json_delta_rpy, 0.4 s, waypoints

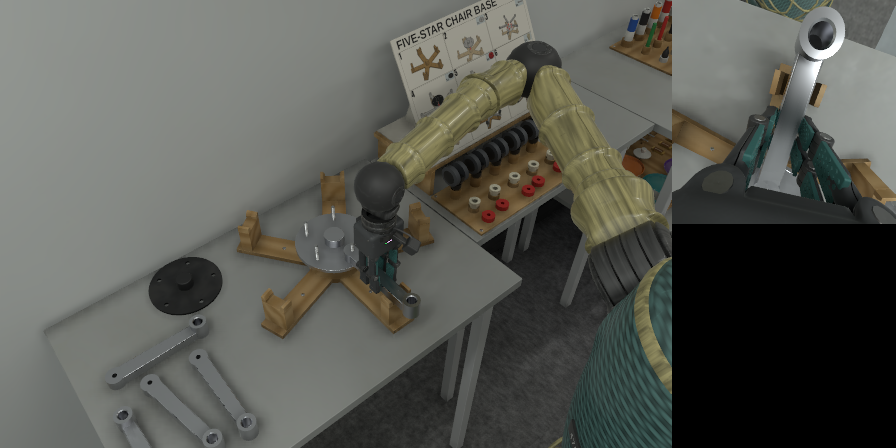R 472 -385 81, 0 1 -100, 79 61 1, 28. Camera 502 416 1033, 4 -70 -71, -100 -1 -4

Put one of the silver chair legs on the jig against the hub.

{"arm": {"position": {"x": 0.0, "y": 0.5, "z": -0.4}, "grip": 0.39}}
